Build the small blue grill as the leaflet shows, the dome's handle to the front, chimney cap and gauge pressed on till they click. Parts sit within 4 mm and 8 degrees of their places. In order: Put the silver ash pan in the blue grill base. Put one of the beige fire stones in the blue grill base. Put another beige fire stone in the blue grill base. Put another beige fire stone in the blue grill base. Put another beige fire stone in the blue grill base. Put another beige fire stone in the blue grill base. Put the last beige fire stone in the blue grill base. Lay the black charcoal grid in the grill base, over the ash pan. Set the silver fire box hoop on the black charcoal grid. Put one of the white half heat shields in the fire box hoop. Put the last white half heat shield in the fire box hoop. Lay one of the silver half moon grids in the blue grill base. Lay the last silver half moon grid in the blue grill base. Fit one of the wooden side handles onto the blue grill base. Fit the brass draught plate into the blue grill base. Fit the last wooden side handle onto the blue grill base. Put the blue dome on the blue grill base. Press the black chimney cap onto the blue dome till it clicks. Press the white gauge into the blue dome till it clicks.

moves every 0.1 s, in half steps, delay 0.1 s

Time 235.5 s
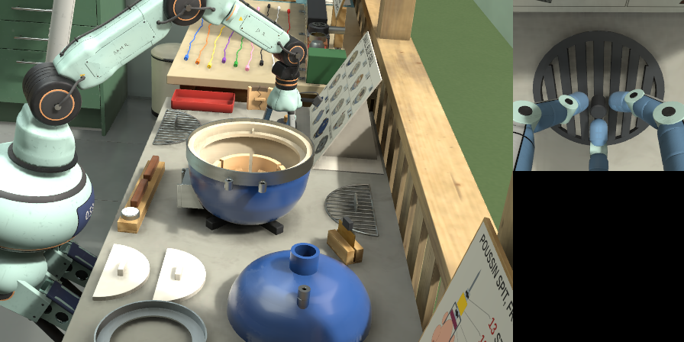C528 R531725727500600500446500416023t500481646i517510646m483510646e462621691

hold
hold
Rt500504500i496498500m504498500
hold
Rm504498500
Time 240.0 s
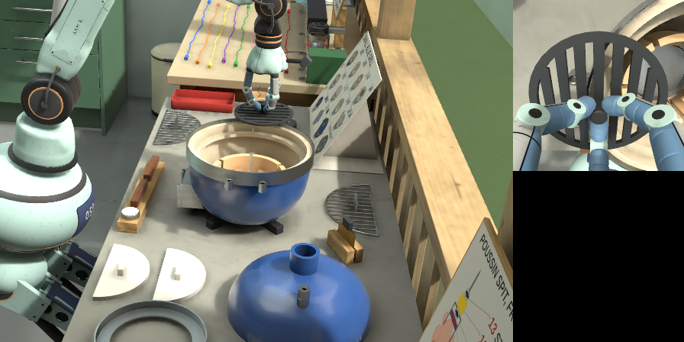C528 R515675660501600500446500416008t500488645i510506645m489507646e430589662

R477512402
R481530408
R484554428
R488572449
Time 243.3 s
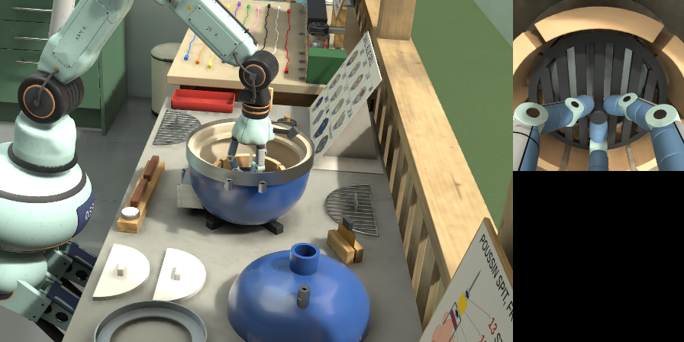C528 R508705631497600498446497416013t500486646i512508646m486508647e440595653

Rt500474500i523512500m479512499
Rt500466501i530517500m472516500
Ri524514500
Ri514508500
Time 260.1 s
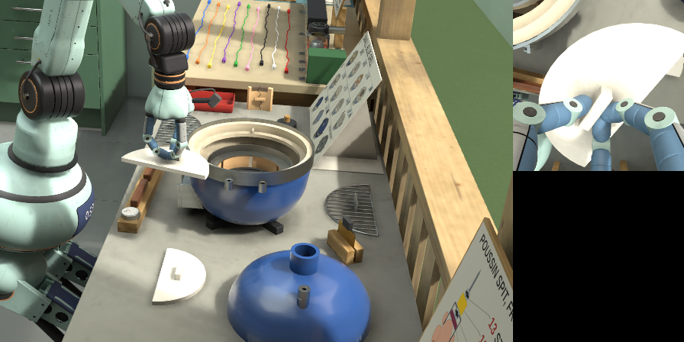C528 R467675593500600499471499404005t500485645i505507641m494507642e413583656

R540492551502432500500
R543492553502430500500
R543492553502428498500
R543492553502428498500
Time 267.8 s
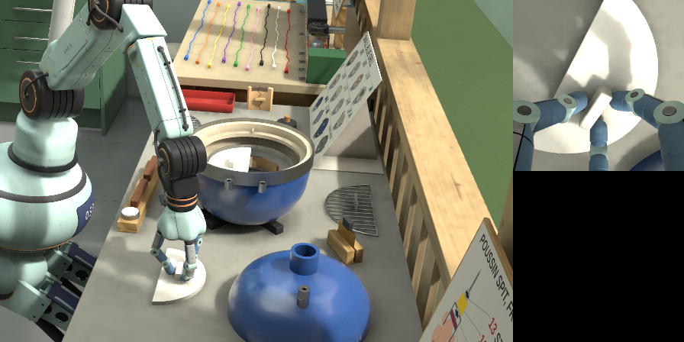C528 R475725563500600500600500496026t500479647i519510647m481511647e439606620

hold
Rt500511500i490495500m509495500
Rt500512495i484491492m515491492
Rt500524487i470483479m530483479
Rt500531477i465479466m535479466
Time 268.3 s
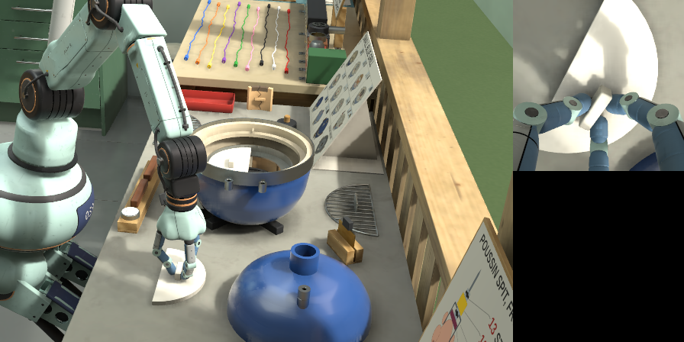C528 R475725563500600500600500496011t500484646i510508645m489508645e439606620

Ri474480475m527480475
Rt500530479i476480477m524480477
Rt500529480i473480474m527481474
hold
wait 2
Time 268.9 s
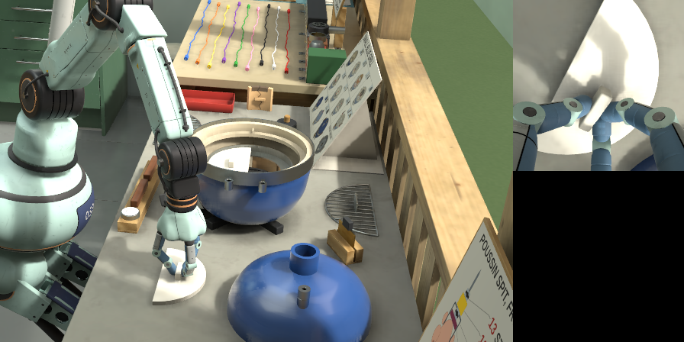C528 R475725563500600500600500496005t500485645i505507642m494507642e439606620

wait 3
R500474500
R500446502
R503418504
R503398507
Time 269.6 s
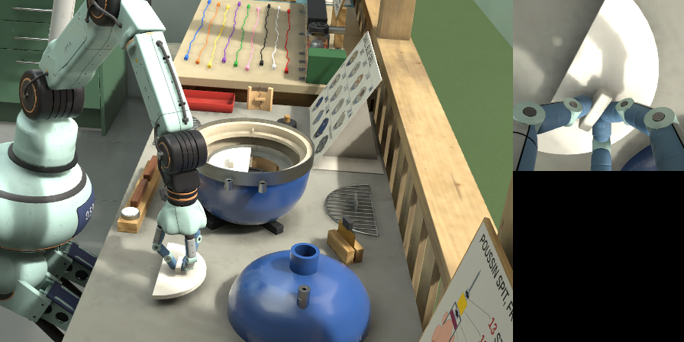C528 R475720563500600500600500496005t500485645i505507642m494507642e437604622

R504390509
R506388509
R508388511
R512388518
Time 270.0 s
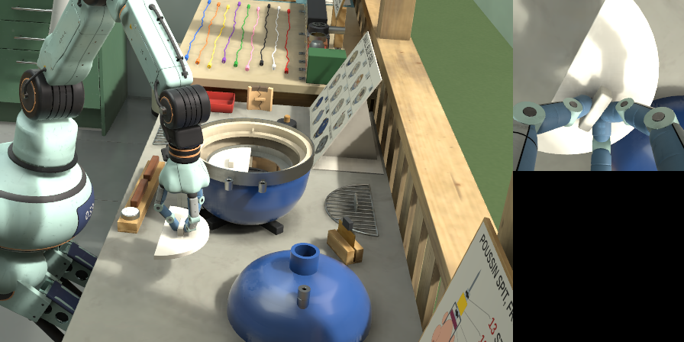C528 R476697565500600500600500495005t500485645i505507642m494507642e431596630

R524406538
R538424560
R550452580
R558476591
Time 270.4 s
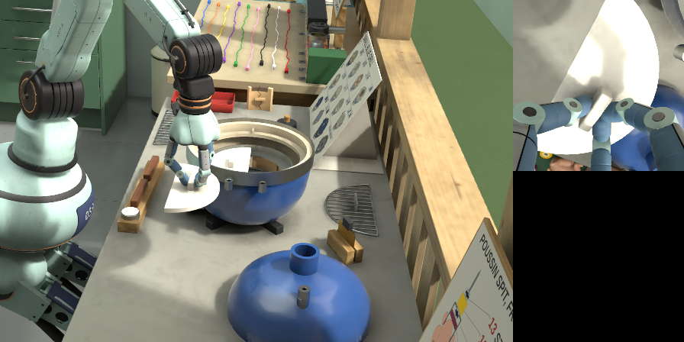C528 R481676573500600500600500495005t500485645i505507642m494507642e427591638

R561490594
R561492594500500500500
R559492595
R558492593
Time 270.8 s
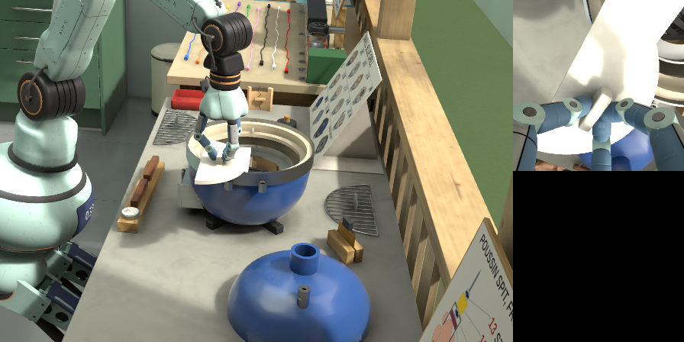C528 R495673593500600499600500495005t500485645i505507642m494507642e428590646

R561492596
R561494594
R558504591500502500500
R555518587
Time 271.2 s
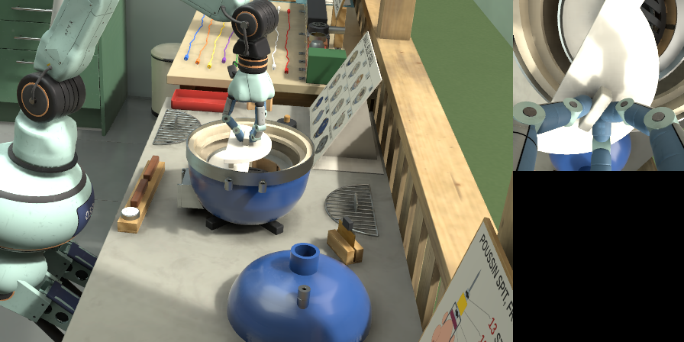C528 R508672613500600499600500495005t500485645i505507642m494507642e431590651

R546546573
R534568553502500500500
R520568529
R506554509
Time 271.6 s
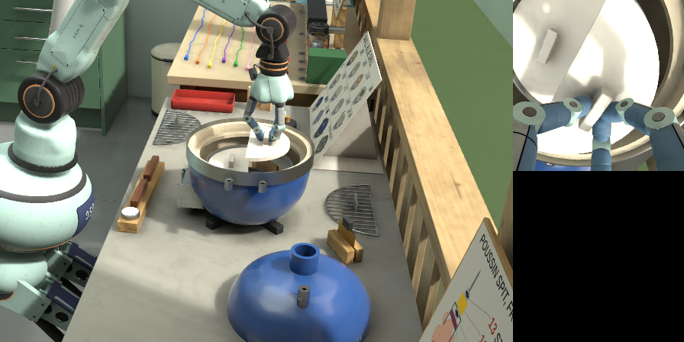C528 R518681629499600498600501494005t500485645i505507642m494507642e438594654

R500530500
hold
hold
hold
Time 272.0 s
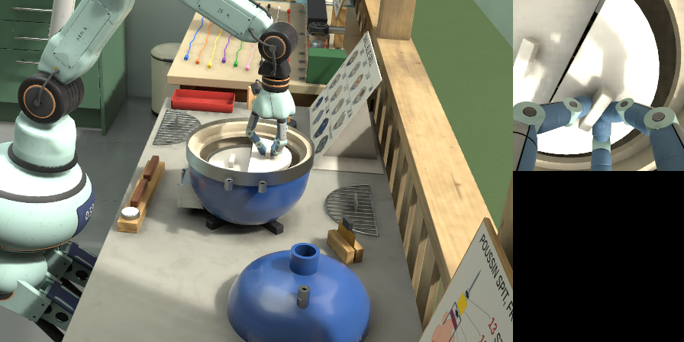C528 R519688631500600499600500494005t500485645i505507642m494507642e440595653

R498500500500498500500
R498506500
R498508502502496500500
R498510502
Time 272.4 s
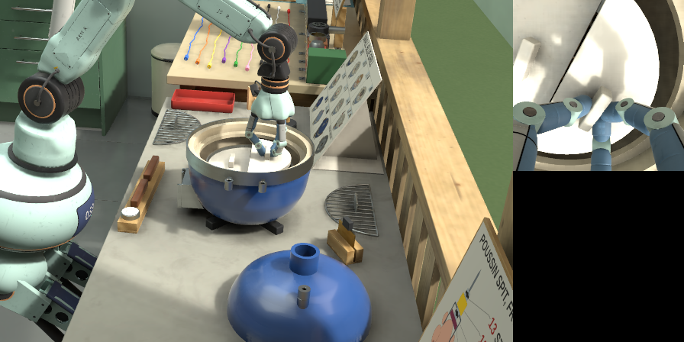C528 R519689631500600499600500496005t500485645i505507642m494507642e440595653

R500510500
R500508500
R500508500
R500510500
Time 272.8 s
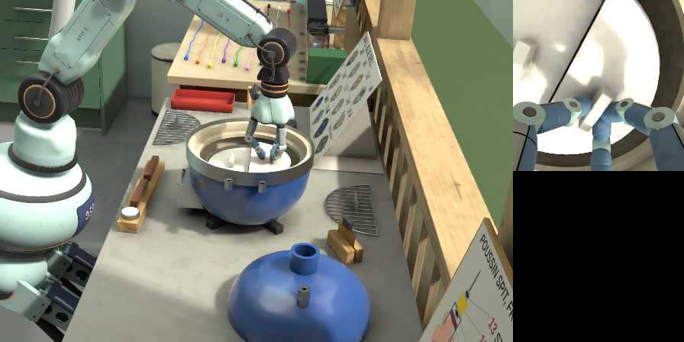C528 R519692631500600500600500497005t500485645i505507642m494507642e441596653

R500510500
R498510500
R498510500
R500508500
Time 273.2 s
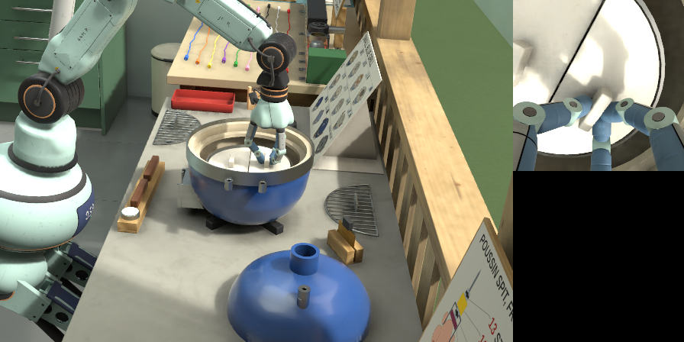C528 R519695631500600500600500497005t500485645i505507642m494507642e442596653

R502506500
R500502500
hold
R500498500
hold
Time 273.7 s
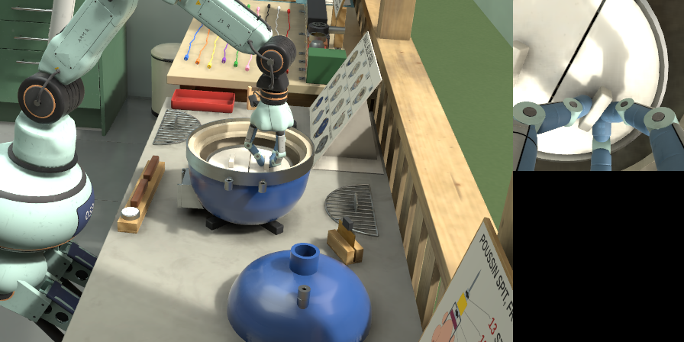C528 R519696631500600500600500497005t500485645i505507642m494507642e442596653

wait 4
R500500500t500516492i485489489m515489489
Rt500499500i499500500m501500500
Rt500498500i502501500m498501500
hold
Ri500500499m500500499
hold
R500490500
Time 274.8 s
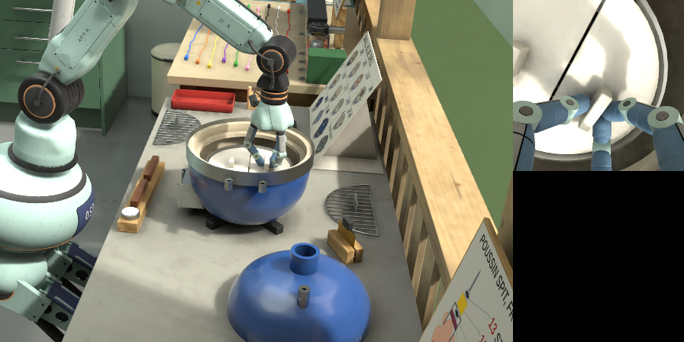C528 R519696631500600500600500497010t500483645i507509642m492509642e442597653

R500470500
R495448507
R487432519
R477432539t500500501i505501502m496501502
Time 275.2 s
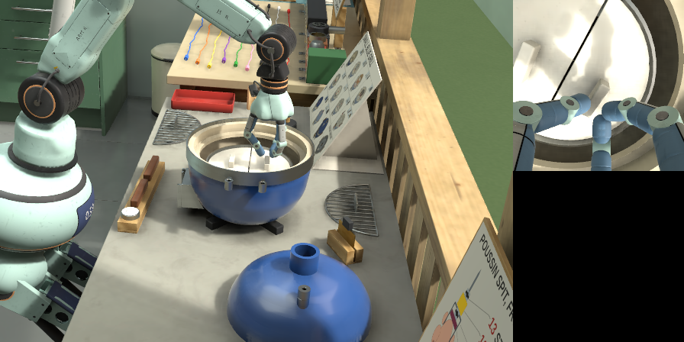C528 R518688632500600500600500497010t500483645i507509642m492508642e440595653

R463444564t500499501i508501503m493501503
R453462586t500498501i509501503m492501503
R445484598t500498501i506501503m494501503
R441498605i504501502
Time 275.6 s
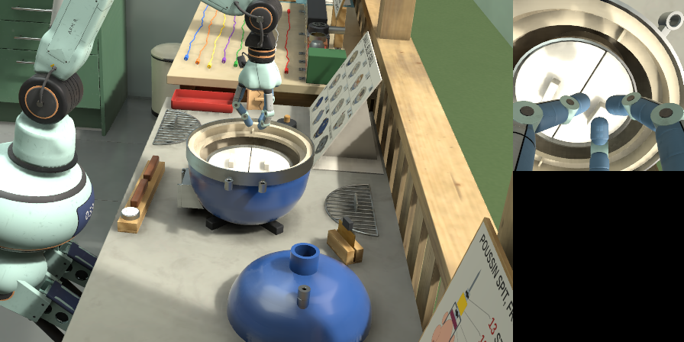C528 R510677647501600499600499497018t500482646i514509645m486509645e429588659

R436502614m498501501
R436504614t500499500
R439508609
R441518607
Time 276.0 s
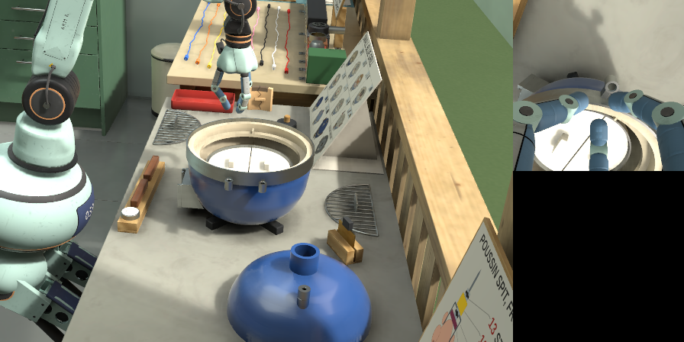C528 R497677672501600499600499497023t500480646i517510647m483510646e416584663

R444534602
R442546605
R441550609502502502500
R440550611
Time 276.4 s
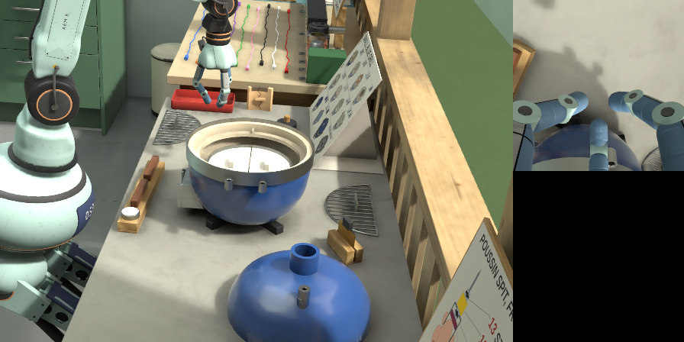C528 R484685695501600499600499497023t500480646i517510647m483510646e412582664

R439550609
R440552611
R440552611
R440550611
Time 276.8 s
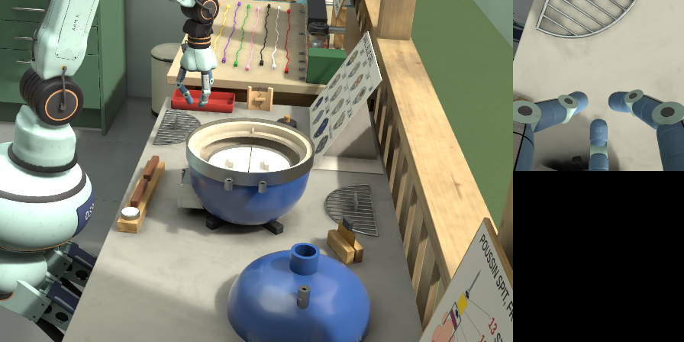C528 R471696719501600499600499496023t500480646i517510647m483510646e416584669

R441550609
R444556602
R454560588
R466558566
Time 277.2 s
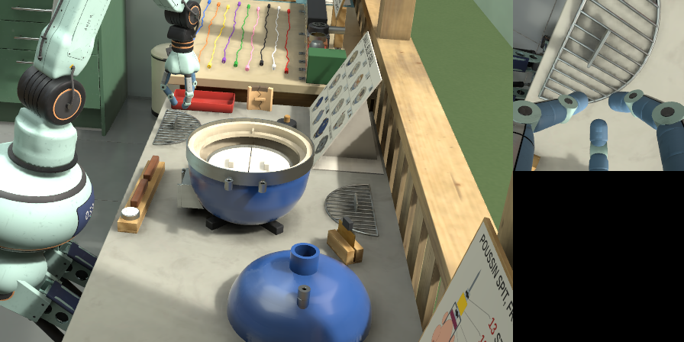C528 R459707741501600499600499496023t500480646i517510647m483510646e423588682

R477552541
R490536520
R496516509
hold
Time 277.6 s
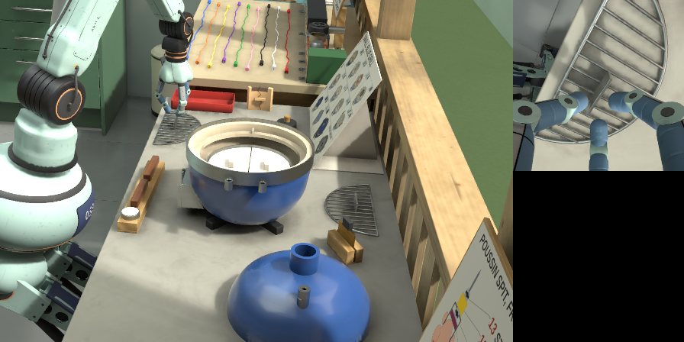C528 R455716749500600500600500496023t500480646i517510647m483510646e427592692

R500500500500502500500
hold
R500502500500500500500
R502510498t500503499i496497498m504497498
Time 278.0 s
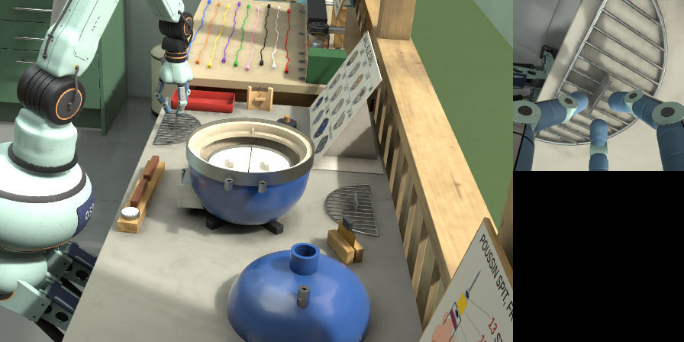C528 R455716749500600500600500495023t500480646i517510647m483510646e427593693

R507528495t500514494i483490491m517490491
R509540496t500505498i494496497m506496497
R506540499500502500500t500514493i482490489m517490489
R502530498t500498502i501501502m499501502
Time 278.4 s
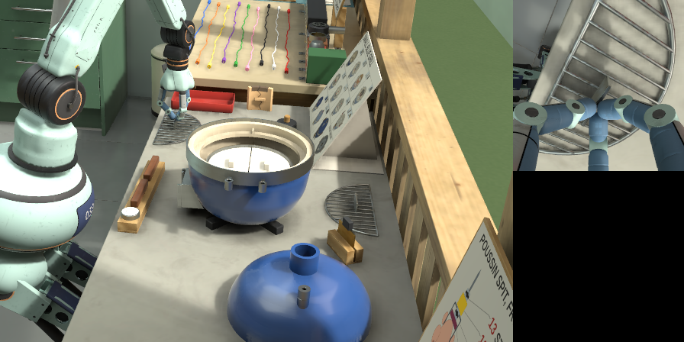C528 R456723748500600500600500495003t500488643i507504642m493504642e429595695

R500516500t500500501
R500506500t500501500i501500501m499500501
Rt500504499i497498499m503498499
Rt500505498i496497498m505497498
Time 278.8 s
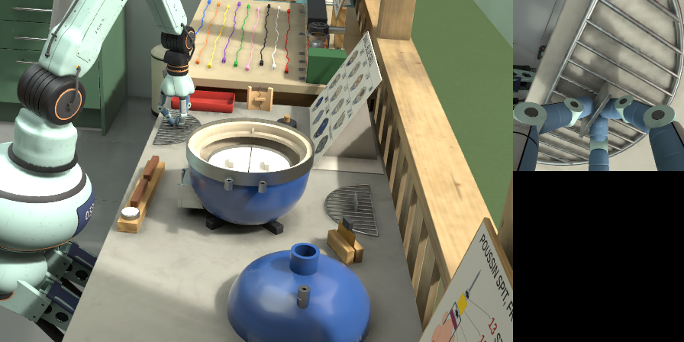C528 R456726748500600500600500495003t500487644i507505643m493505643e431596697

Rt500505498i495496497
Rt500506497i494496496m506496496
Rt500508497i492495496m507495496
Rt500508496i492495495m508495495
Rt500509496i491494495m509494495
Rt500510495i489493493m510493493
Rt500511495m511493493
Rt500512494i488492492m512492492
Rt500513494i487492491m513492491
Rt500513493i486491490m514491490
Rt500514492i485491489m515491489
R500502500t500515491i484490488m516490488
Rt500516491i483489487m517490487
Rt500516491i482489487m518489487
R502496500t500517490i481488485m519488486
R500478500i480488485m519488485
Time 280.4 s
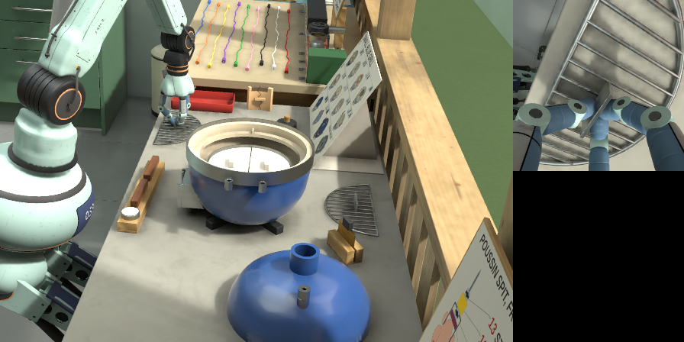C528 R456725748500600500600500495000t500489645i505504643m494504643e431596697

R500454498t500519489i479487484m520487484
R506426489t500519488i479487482m521487482
R514410477t500520487i478486481m522487481
R526414452t500521487i477486480m523486481
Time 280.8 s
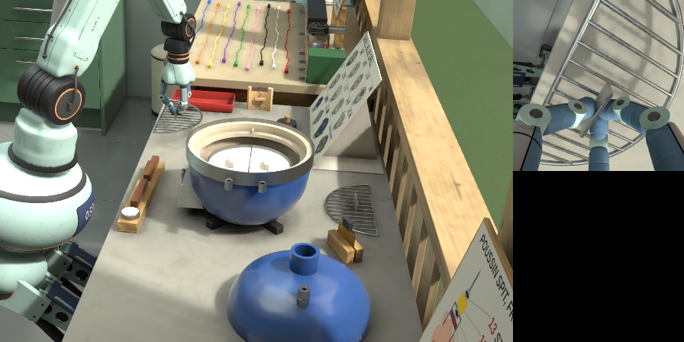C528 R457714747500600500600500495000t500490645i505504643m495504643e427592692

R538430432t500521486i476485479m524486480
R544442420t500522486m524485479
R547446418t500523485i475485477m525485478
R547446418498498502500i474484476m526484477
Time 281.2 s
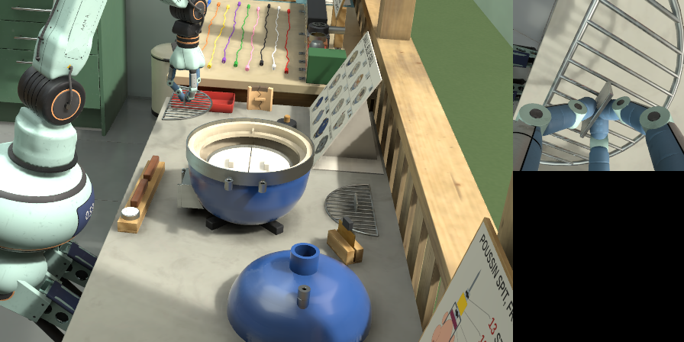C528 R465699732500600500600500494000t500490645i505504643m495504643e421586677

R547446416t500524484i473484475m526484476
R547448418t500524483i473483474m527483475
R549446417t500525483m528483474
R547446418t500526482i472482472m528483473
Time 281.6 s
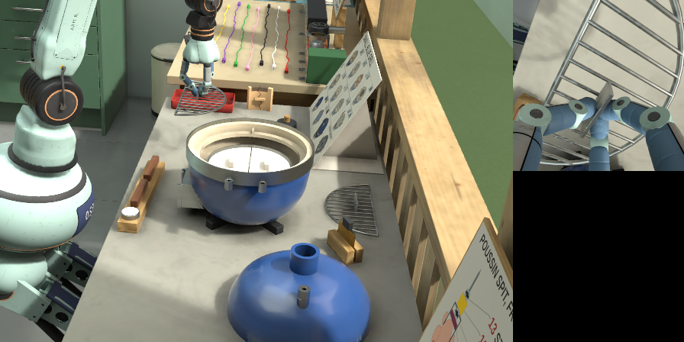C528 R475687713499600500600501495000t500490644i505504643m495504643e415583668

R547448418t500526481i471482471m529482472
R549454415t500527481i470482470m529482471
R551462413t500527480i470481469m530482470
R554470408
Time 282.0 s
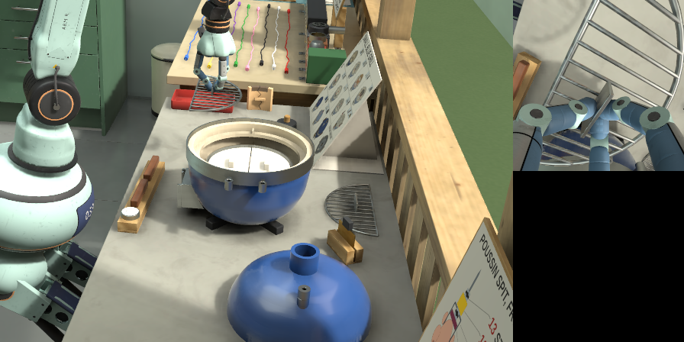C528 R486677695499600500600501495000t500490644i505504643m495504643e411582664

R555476406
R555480404
R553480406
R555480406
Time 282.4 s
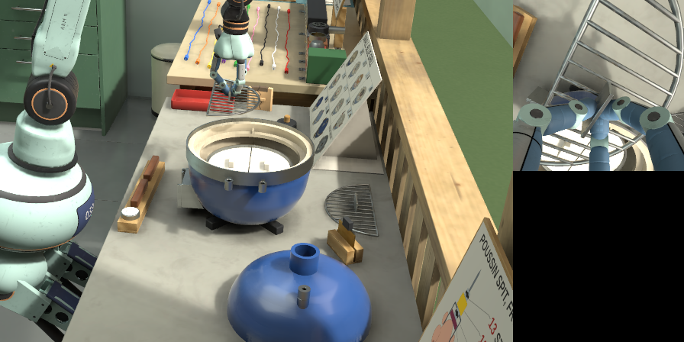C528 R497671674499600500600501495000t500490644i505504643m495504643e414583663

R555482406
R555480404
R555482404
R555490406498500500500
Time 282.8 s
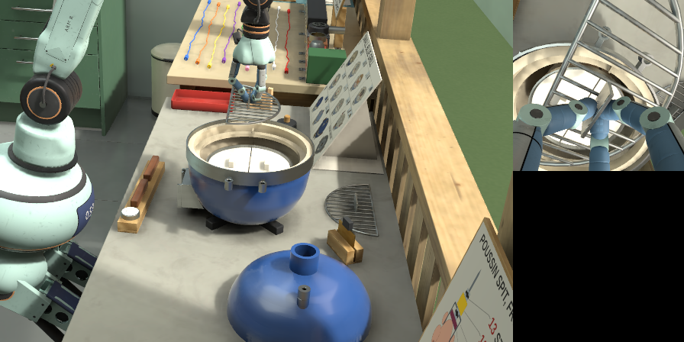C528 R509667654498600500600502495000t500490644i505504643m495504643e423586661

R554504408
R546532422
R539556436
R525558459
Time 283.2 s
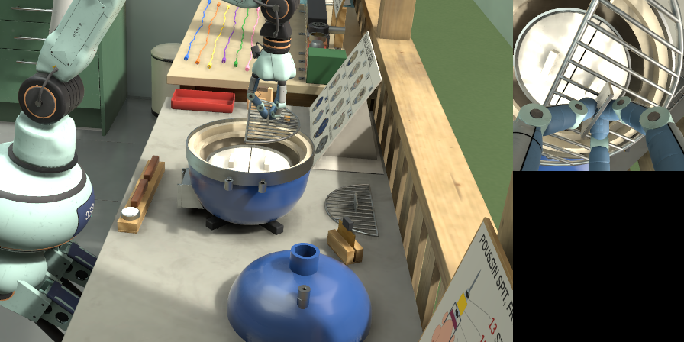C528 R519671635498600500600502495000t500490644i505504643m495504643e435592656

R511546482
R503526493
R500508498
hold
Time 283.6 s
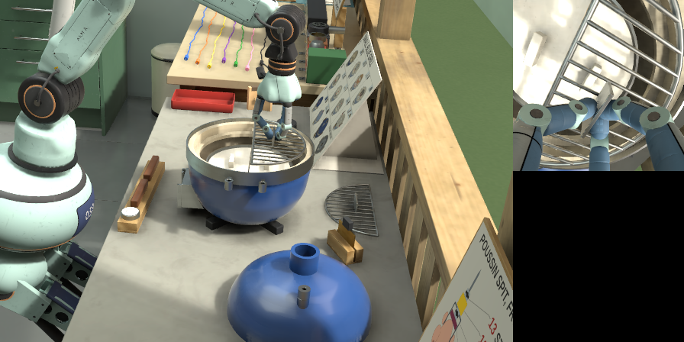C528 R521679631498600499600502495000t500490644i505504643m495504643e441595653

hold
hold
R500504500499500496500
R498508500500502492500
R498510500
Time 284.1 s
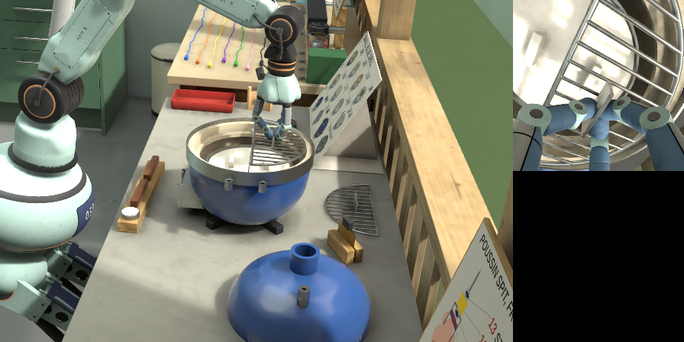C528 R521680631499600499600501495000t500490644i505504643m495504643e440595654

R500508500
R500510500
R500510500
R500510500
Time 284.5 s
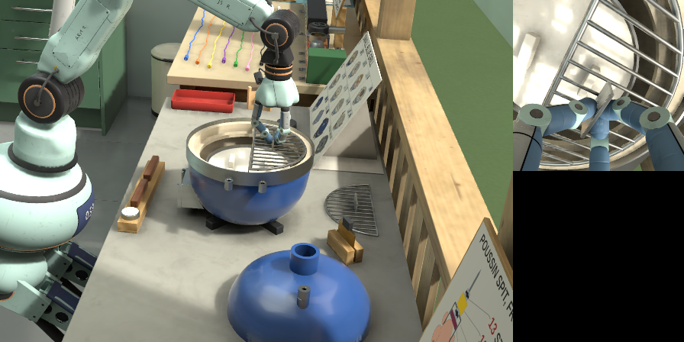C528 R521682631502600500600498494000t500490644i505504643m495504643e439594654

R500510500
R500510500
R500510500
R500510500
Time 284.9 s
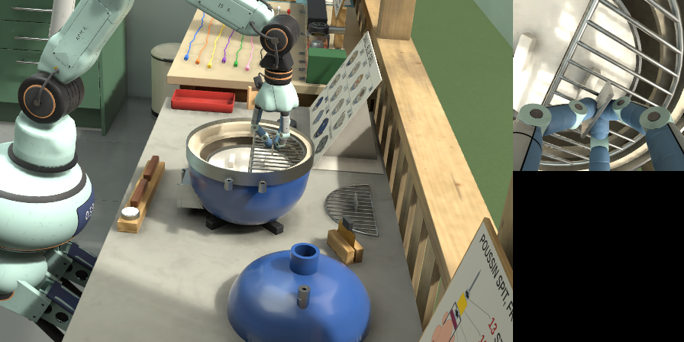C528 R521685631502600500600498494000t500490644i505504643m495504643e440595653

R500510500
R498508500
hold
R500498500t500527480
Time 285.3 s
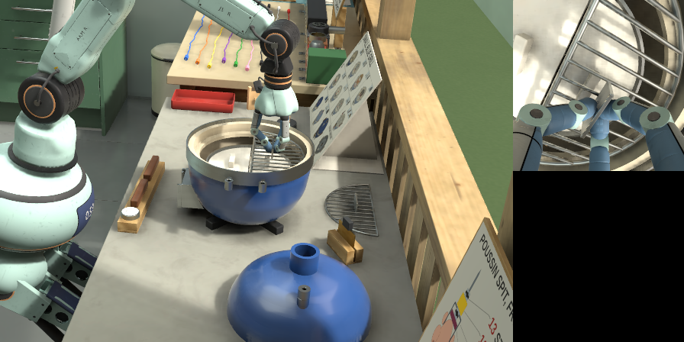C528 R521687631502600500600498494000t500490644i505504643m495504643e440595653

hold
Rm530481469
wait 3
R500500500t500521486i475485478m524485479
Rt500508496i491494494m509494494
R500496500t500499500i501500500m499500500
R500482500
R498464500
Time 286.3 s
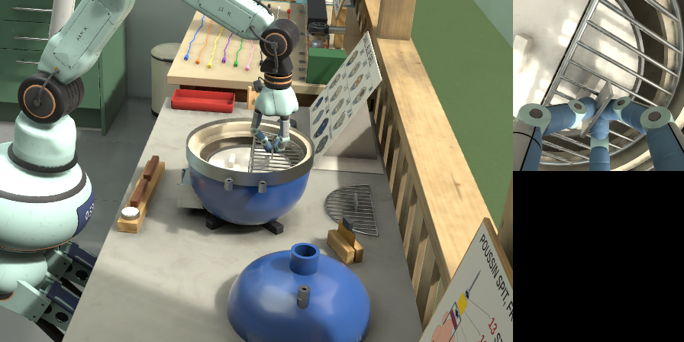C528 R521687631502600500600498494001t500489645i506505644m494505644e440595653

R498452500
R500450500
R500470500t500499501i503502501m498502501
Rt500498502i504502502m496502502
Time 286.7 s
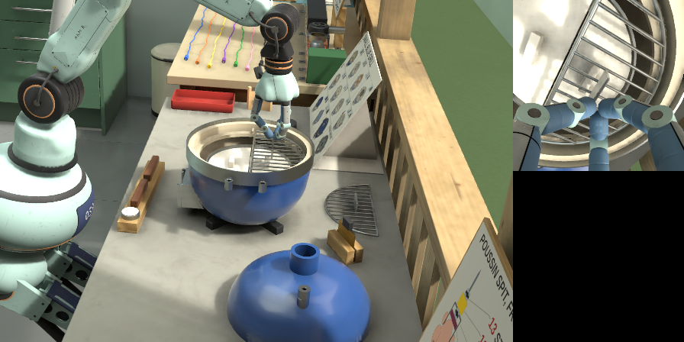C528 R521677631502600499600498494002t500489644i507504644m493505644e438594654

Rt500497502i505503502m495502502
Rm496502502
R500500500t500498500
Rt500499500 B503496500
